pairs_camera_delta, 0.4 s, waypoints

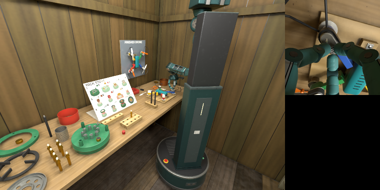R 322 -77 1367, -1 91 40, -82 22 -53, 8, tips 0 -12 152, 10 6 153, -11 7 153. Base. Camera 1352, 1 -92 -40

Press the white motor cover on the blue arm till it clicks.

position x=+0 y=+1 z=+0 grip=-8 thumb thumb_x=+0 thumb_y=+7 thumb_z=+0 index index_x=-7 index_y=-4 index_z=-1 middle middle_x=+6 middle_y=-4 middle_z=+0
